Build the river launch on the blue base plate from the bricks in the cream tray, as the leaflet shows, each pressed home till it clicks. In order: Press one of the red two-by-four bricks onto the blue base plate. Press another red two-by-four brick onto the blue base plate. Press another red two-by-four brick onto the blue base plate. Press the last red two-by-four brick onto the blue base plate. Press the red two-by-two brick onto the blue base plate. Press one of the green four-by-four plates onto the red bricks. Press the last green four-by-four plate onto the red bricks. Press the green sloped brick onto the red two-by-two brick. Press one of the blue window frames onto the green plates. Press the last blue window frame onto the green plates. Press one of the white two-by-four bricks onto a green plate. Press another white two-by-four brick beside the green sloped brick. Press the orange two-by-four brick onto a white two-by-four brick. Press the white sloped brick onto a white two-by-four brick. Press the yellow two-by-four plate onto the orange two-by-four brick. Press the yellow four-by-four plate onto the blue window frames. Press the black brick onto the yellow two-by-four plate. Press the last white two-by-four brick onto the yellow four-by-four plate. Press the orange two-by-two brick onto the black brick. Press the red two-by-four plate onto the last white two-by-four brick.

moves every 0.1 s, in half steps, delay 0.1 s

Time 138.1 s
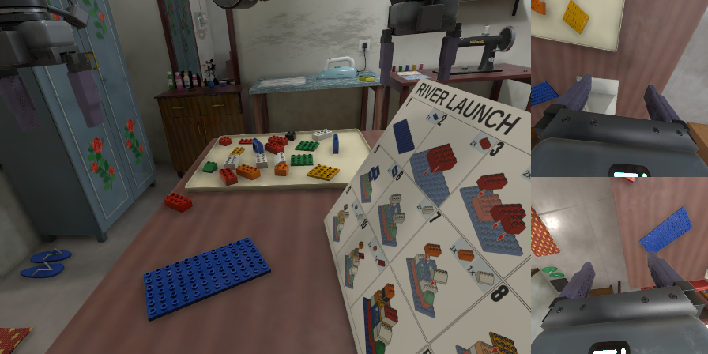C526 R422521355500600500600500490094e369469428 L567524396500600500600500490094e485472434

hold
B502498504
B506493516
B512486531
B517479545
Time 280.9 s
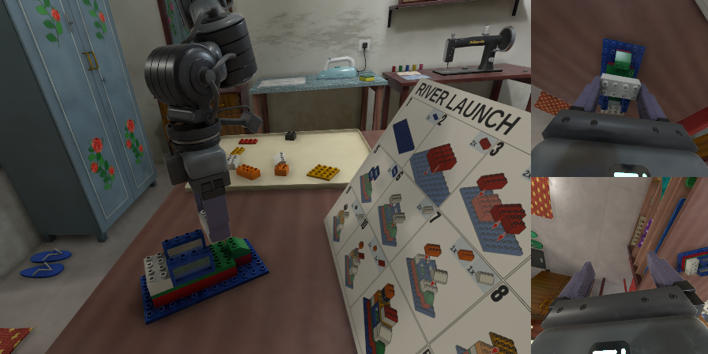C526 R378534347500600500593500536094e320482416 L473561343500600500544500410062e467482425

L500504500
hold
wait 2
L500506500
L500512500
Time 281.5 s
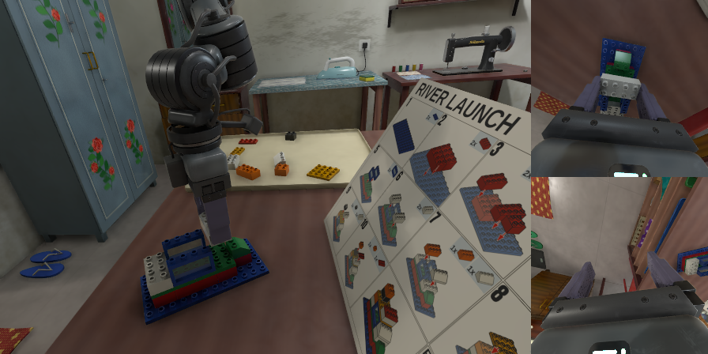C526 R378534347500600500593500536094e320482416 L473562343500600500544500410062e468482424

L500516500
L500518500
L498524500
L498526498
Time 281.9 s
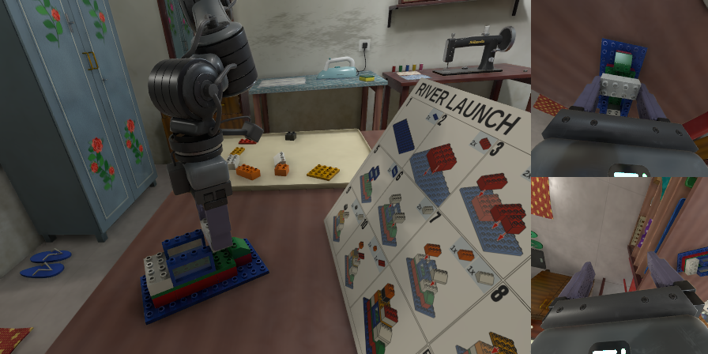C526 R378534347500600500593500536094e320482416 L473566343500600500544500410062e469482424

L498524498
L498518500
L500514500
L500512500
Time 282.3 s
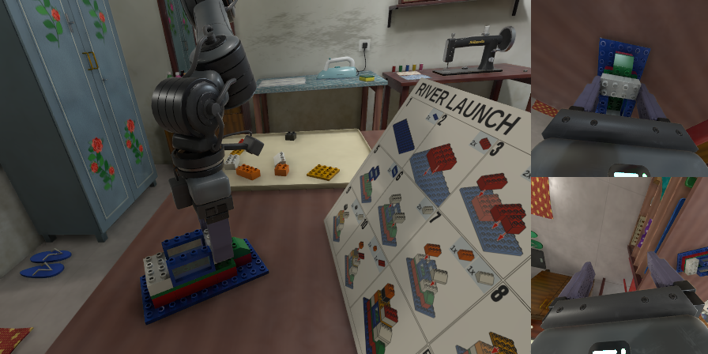C526 R378534347500600500593500536094e320482416 L473571343500600500544500410062e471481422

L500510500
L500508500
L498512504
L497516506
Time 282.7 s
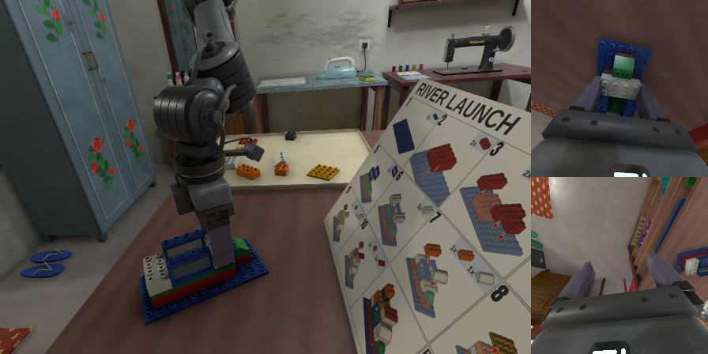C526 R378534347500600500593500536094e320482416 L473573343500600500544500410062e471481422

L495522507
L495528507
L495528507
hold
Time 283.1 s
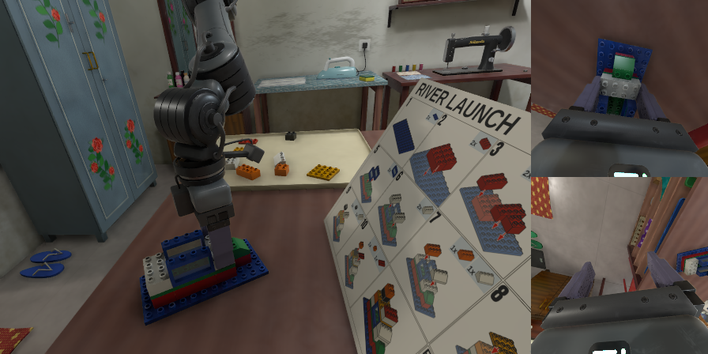C526 R378534347500600500593500536094e320481416 L473574343500600500544500410062e471480421

hold
L498512504
L500504502500500500510
L500500500500500500509
hold
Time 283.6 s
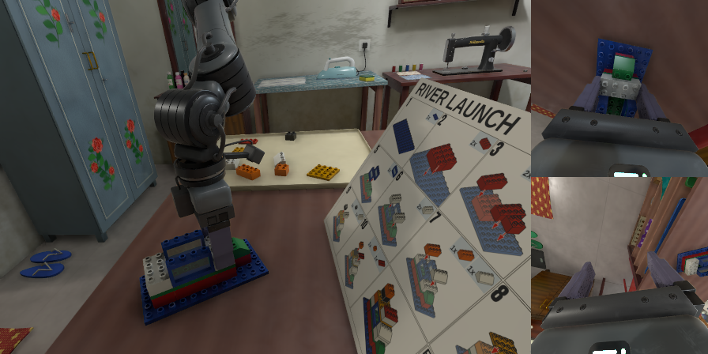C526 R378534347500600500593500536094e320482416 L473574343500600500544500410062e471481421

hold
hold
hold
L500498500
L500490500
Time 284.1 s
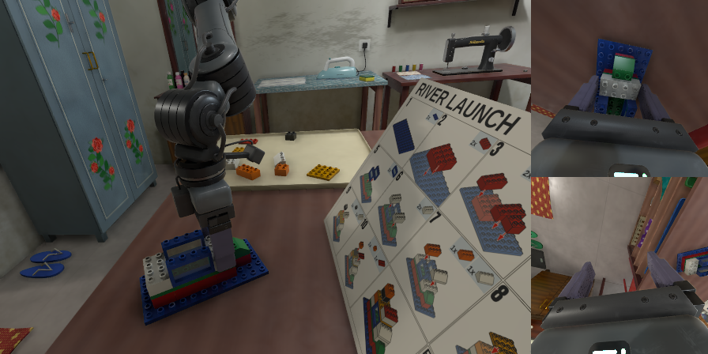C526 R378534347500600500593500536094e320482416 L473574343500600500544500410071e471481421

L498480502
L499460508
L500444516500498500500e474510531
L503446539502494500500
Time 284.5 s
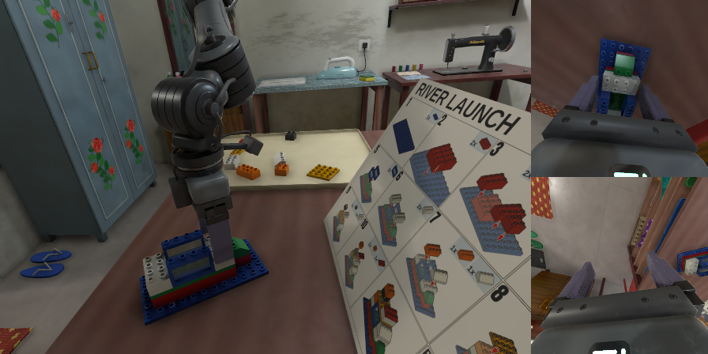C526 R378534347500600500593500536094e320482416 L473569343500600500544500410071e470481424

L503458567502492500504
L507480590500490500500
L509498600500488500500
L509510604502488500500
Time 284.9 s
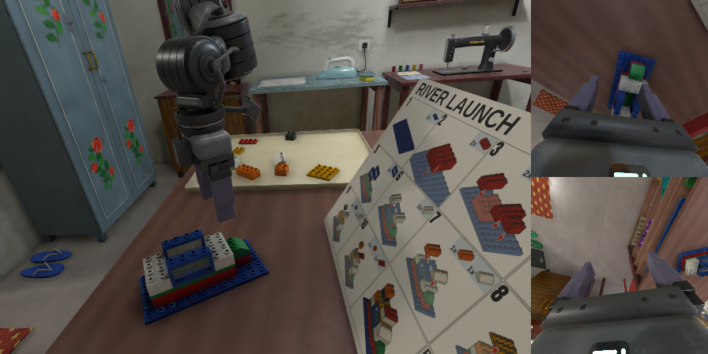C526 R378534347500600500593500536094e320481416 L474560359500600500550500413074e462484443

L507516602502488500500
L505518601500488500500
L507520602500488500500
L507520602500488500500
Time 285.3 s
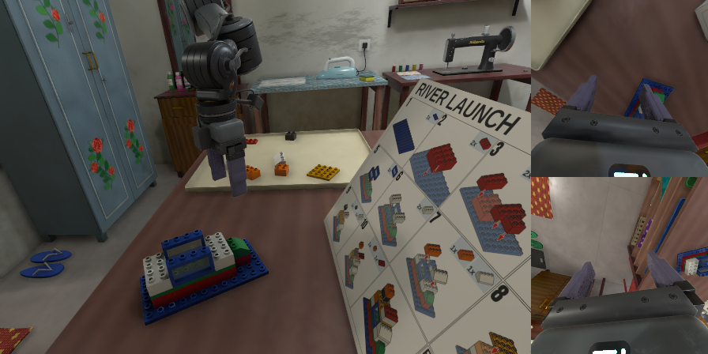C526 R378534347500600500593500536094e320481416 L476562379500600500556500417075e462482458

L505518599500490500500
L505518601500488500500
L507518602500488500500e502456579
L507518600500488500500
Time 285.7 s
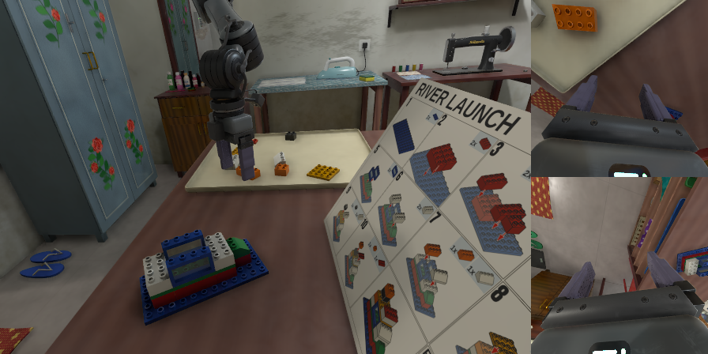C526 R378534347500600500593500536094e320481416 L477566401500600500564500423075e465473478

L506520596500488500500
L505520585500490500500
L505520569500492500500
L502518545
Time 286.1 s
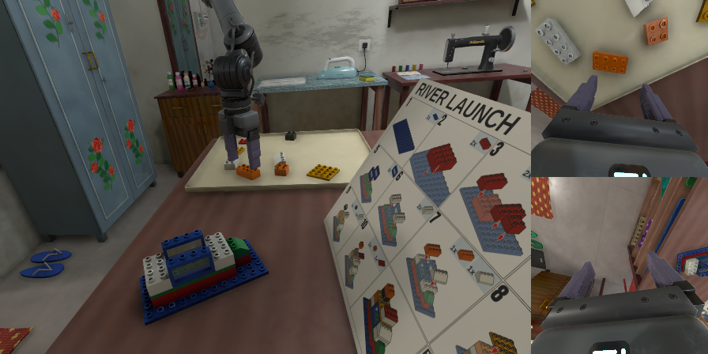C526 R378534347500600500593500536094e320481416 L479571422500600500570500429075e465464492

L501514524500498500500
L501510510
L500506502
hold
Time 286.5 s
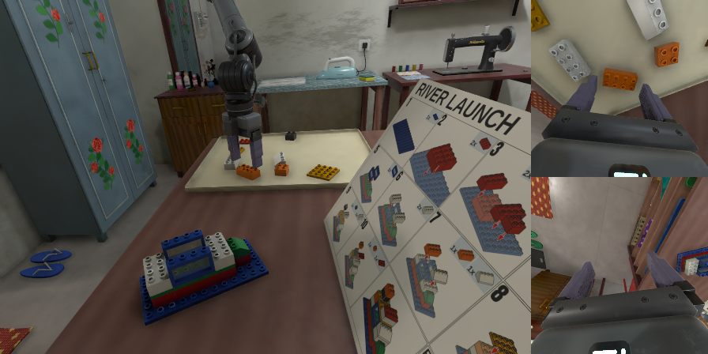C526 R378534347500600500593500536094e320481416 L479574429500600500572500430075e465461495

hold
hold
L500512500
L502524500
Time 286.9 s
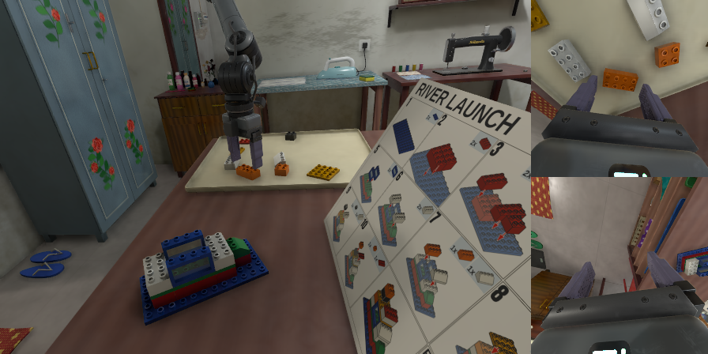C526 R378534347500600500593500536094e320481416 L479574429500600500572500430075e465461495

L502528498
L500524500
L498516500
L500510500
